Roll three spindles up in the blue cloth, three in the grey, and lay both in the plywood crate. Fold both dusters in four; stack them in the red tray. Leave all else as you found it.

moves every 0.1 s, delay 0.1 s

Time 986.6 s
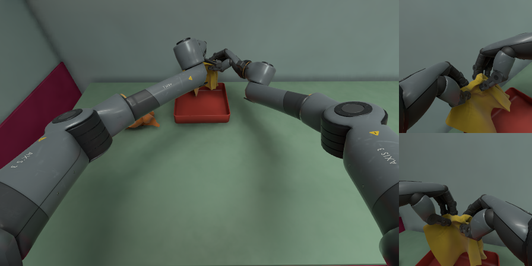C549 R512596425418552524500457591002t518539622i524557624m506557624r487554621e571565308 L501592424502588547486547413001t516461622i524444624m506444625r487449621e441570308 E500549

R497494499501499496500 L496497499501498496500
R495493499501498494500 L495496498501498495500
R495492499501498493500 L495496497501498493500
R495492499501498493500 L494496498501498493500
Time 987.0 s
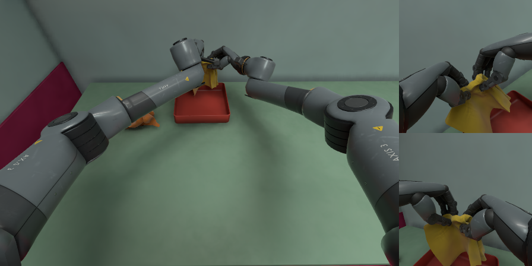C549 R510594425422558523494457590002t518539622i524557624m506557624r487554621e572562308 L499591423507587548492548413001t516461622i524444624m506443625r487449621e439571307 E500549

R495492499501498494500 L494495498501498494500
R495493498501497493500 L494495498501498494500e490501498
R494493498500497493500 L494496498501498493500
R494492499500498493500 L495496497501498493500
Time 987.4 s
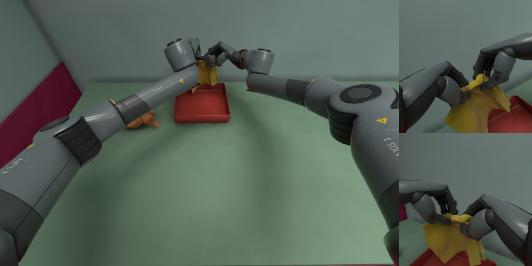C549 R508591424427565521487456589002t518539622i524557624m506557624r487554621e571556309 L497589422515586550500550413001t516461622i524445624m506443625r487449621e435573306 E500549

R494492499501498493500 L494496497501498493500
R495492498501498494500 L495496498501498493500
R495493498501498494500 L495496498501498494500
R496494499501498494500t500507498 L495497498501498494500
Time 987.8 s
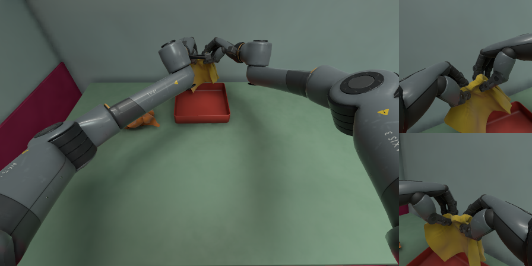C549 R506588424433572520480457588002t518539622i524557623m506557624r487554621e570551310 L495587421522583551508551414001t516461622i524445624m506443625r487449621e432575305 E500549

R496494499501498495500 L495497498501498495500
R497495499500499496500 L497498499501498497500
R498498499 L498499499501499498500
R500499500500500499500r500499500
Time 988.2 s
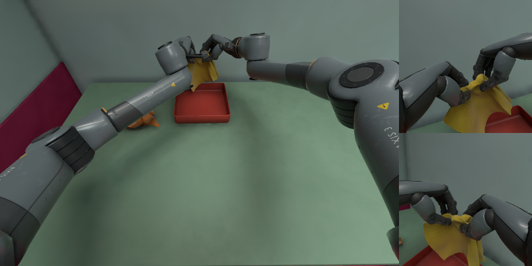C549 R505586423438576519475458587002t518539622i524557624m506557624r487554621e568547310 L494586421526581553513551415001t516461622i524445624m506443625r487449621e430577304 E500549

R500499500
hold
hold
hold
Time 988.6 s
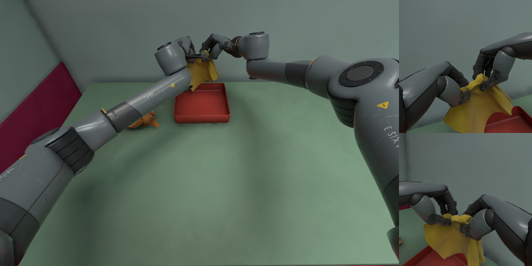C549 R505586423438577519475458587002t518539622i524557624m506557624r487554622e568546310 L493586421527580553514552415001t516461622i524445624m506443625r487449621e430578303 E500549

hold
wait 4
R500501500 L500500500
R499502500 L499501501
R497503501 L497503502500501500500
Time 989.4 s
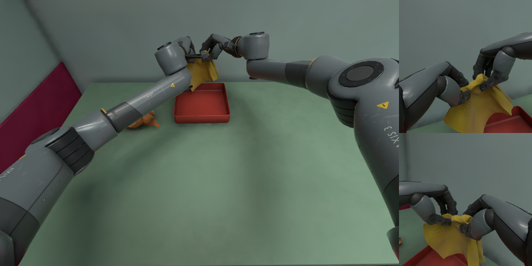C549 R505586423438576519475458587002t518539622i524557624m506557624r487554622e568546311 L493586421527580553514552415001t516461622i524445624m506443625r487449621e430578303 E500549

R496504503501501500500 L496505503
R495505503 L494506504500501500500
R494506503500501500500 L494506504500502500500
R495507503500502500500 L494507503
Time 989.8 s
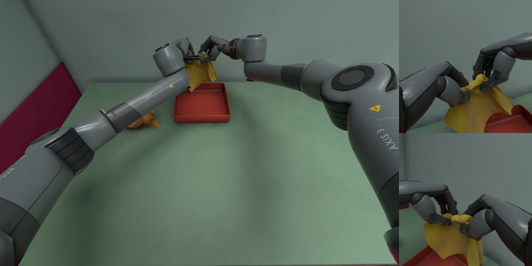C549 R503588424438576520476458587002t518539622i524557624m506557624r487554622e566549311 L492588422527580553513551415001t516461622i524445624m506443625r487449621e430578303 E500549

R496508502 L496508502500501500500
R499508501 L498508501
R500508498 L499508499
R501508496 L500508497499500500500
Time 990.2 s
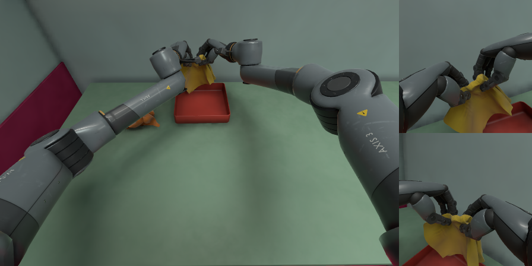C549 R502591425439576521477458588002t518539622i524557624m506557624r487554622e563552311 L490592423528581552511551415001t516461622i524445624m506443625r487449621e429579303 E500549

R502507495 L502507495
R502506494 L502506493
R503506493499500501500 L502505493
R502506492 L502505493499500501500
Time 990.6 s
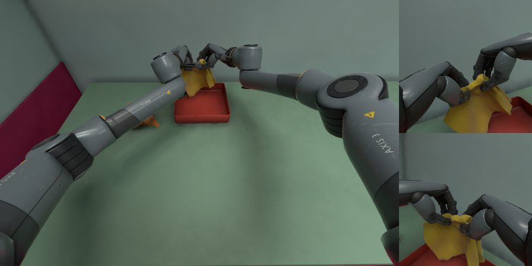C549 R502595424439576521477458588002t518539622i524557624m506557624r487554622e567553311 L491595421528581551511551414001t516461622i524445624m506443625r487449621e429581301 E500549

R503506492499500500500 L503505492
R503506492499500500500 L503506492
R503506492499500501500 L503506493499500500500
R503506492499500501500 L503506493498500500500
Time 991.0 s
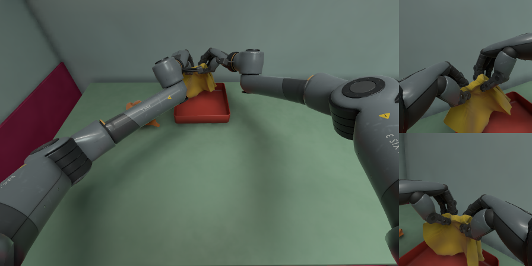C549 R503598420438576520478459588002t518539622i524557624m506557624r487554622e572553309 L492597418528582551510550414001t516461622i524445624m506443625r487449621e427583300 E500549

R503506493499500501500 L503506493e496500499
R503507493498500501500 L503506493499501501500
R503507493 L503506493499501502500
R502506493499501501500 L502506493499501501500
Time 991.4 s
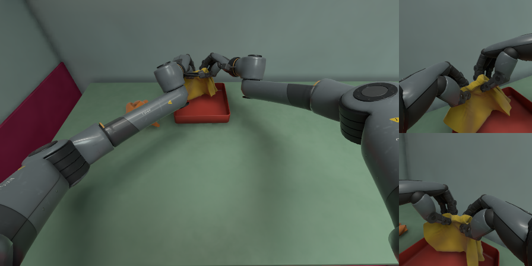C549 R505601417437576519479460589002t518539622i524557624m506557624r487554622e576555308 L493600415527583549510548413001t516461622i524445624m506443625r487449621e426584299 E500549

R503506493499501501500 L502506493498501501500
R503507493 L503506493
R502507493499500501500 L503506494499500501500
R503507493498501501500 L503506494499501501500
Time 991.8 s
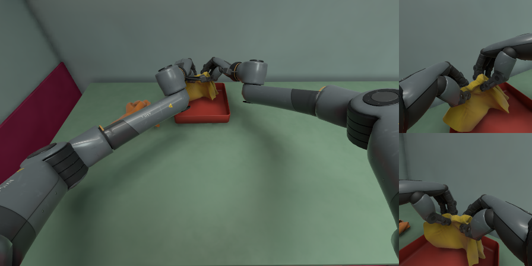C549 R506603414437575518480461590002t518539622i524557624m506557624r487554622e580557307 L494603412527584547508547412001t516461622i524445624m506443625r487449621e425585298 E500549

R503506493498501501500 L503506493498501501500
R503507492498501501500 L502506493498501501500
R502506493498500501500 L502506494498501501500
R502507493498500501500 L503506494
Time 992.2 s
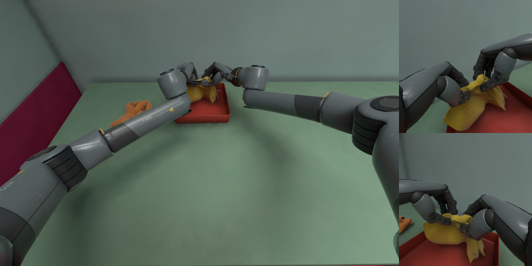C549 R507607411436575517482463591002t518539622i524557624m506557624r487554622e583560305 L495606409526586545506545411001t516461622i524445624m506443625r487449621e425586298 E500549

R503507493498501501500 L503507493498500501500
R503507493498501501500 L503507493498501502500
R503506493 L503505494498501502500
R503507493498500502500 L502506494498501501500
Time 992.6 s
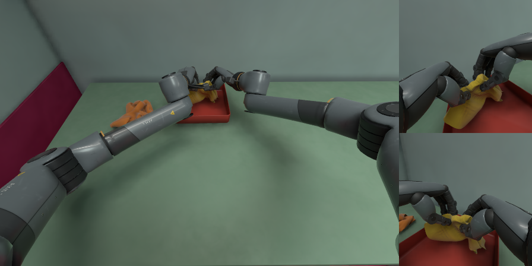C549 R508610408435574516483466593002t518539622i524557624m506557624r487554622e586561303 L496609406525587542504542409001t516461622i524445624m506443625r487449621e424587297 E500549

R503507493497501502500 L503506494498501501500
R502507493497501501500 L503506494498501501500
R502506493498501501500 L503505494497501501500
R503506494498501502500 L502505494497501502500
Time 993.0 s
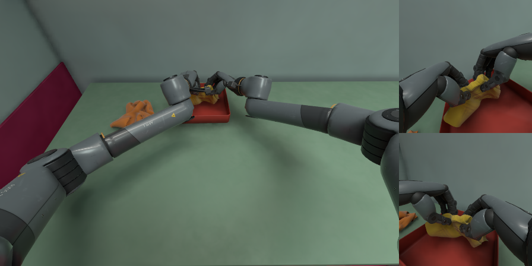C549 R509613405433573514485469594002t518539622i524557624m506557624r487554622e589563302 L498612403524589539503539408001t516461622i524445624m506443625r487449621e424588296 E500549

R502506495497501501500 L502504495498501502500
R501503497498501501500 L502503497498501501500
R501502498 L501502498
hold
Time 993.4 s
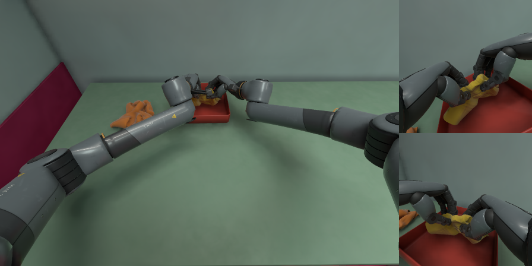C549 R510615403432572512487472595002t517539622i524557624m506557624r487554622e590565300 L498614401522591535500536407001t516461622i524445624m506443625r487449621e424587297 E500549

R500500499
hold
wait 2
R500500499499500500500
R500501498 L500500499
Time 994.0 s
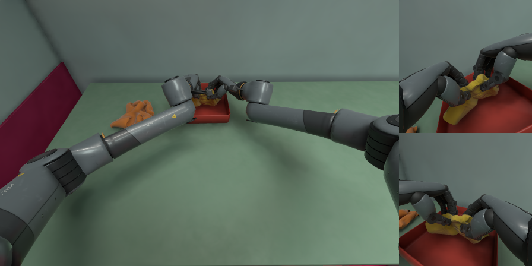C549 R510615402432572512487472595002t517539622i524557624m506557624r487554622e591565300 L499614401522591535500536407001t516461622i524445624m506443625r487449621e424587297 E500549

R501501497499501500500 L501501497499501500500
R502502496 L501502496
R502502495498501500500 L501502496498501500500
R502502495498502500500 L501503496498501500500
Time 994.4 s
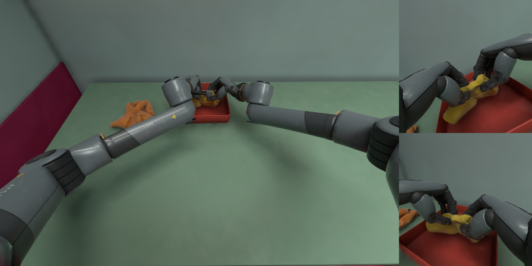C549 R511616401432573512488473596002t517539622i524557624m506557624r487554622e591565299 L499615400523591533499535406001t516461622i524445624m506443625r487449621e424587296 E500549

R501502495498501500500 L501502496499501500500
R501503495498501499500 L501503496499502500500
R501502495498501499500 L501502496498502499500
R501502495498501500500 L501502496498501499500
